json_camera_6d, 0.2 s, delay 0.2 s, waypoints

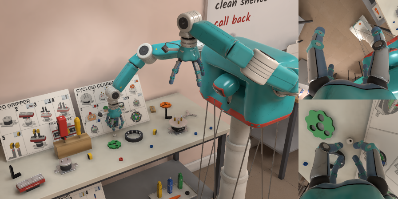R -197 157 2085, 2 89 45, 23 -44 87, 38, tips 0 -26 123, 25 0 123, 0 25 123, -26 0 123. L 144 -84 1360, 1 89 45, -51 -38 77, 126, tips 0 73 123, 73 0 123, 0 -73 123, -73 0 123. Base. Camera 1151, -1 -89 -45
{"right": {"position": [-0.197, 0.157, 2.085], "rotation": [-0.972, -0.084, 0.218, 0.232, -0.444, 0.866], "gripper": 0.038, "thumb": [0.000, -0.026, 0.123], "index": [0.025, 0.000, 0.123], "middle": [0.000, 0.025, 0.123], "ring": [-0.026, 0.000, 0.123]}, "left": {"position": [0.144, -0.084, 1.360], "rotation": [-0.859, 0.243, -0.450, -0.511, -0.384, 0.769], "gripper": 0.126, "thumb": [0.000, 0.073, 0.123], "index": [0.073, 0.000, 0.123], "middle": [0.000, -0.073, 0.123], "ring": [-0.073, 0.000, 0.123]}, "base": [0.000, 0.000, 0.000]}

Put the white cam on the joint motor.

{"right": {"position": [-0.203, 0.163, 2.090], "rotation": [-0.967, -0.101, 0.234, 0.254, -0.441, 0.861], "gripper": 0.037, "thumb": [0.000, -0.025, 0.123], "index": [0.026, 0.000, 0.123], "middle": [0.000, 0.025, 0.122], "ring": [-0.026, 0.000, 0.123]}, "left": {"position": [0.144, -0.084, 1.360], "rotation": [-0.859, 0.242, -0.451, -0.512, -0.384, 0.769], "gripper": 0.126, "thumb": [0.000, 0.073, 0.123], "index": [0.073, 0.000, 0.123], "middle": [0.000, -0.073, 0.123], "ring": [-0.073, 0.000, 0.123]}, "base": [0.000, 0.000, 0.000]}
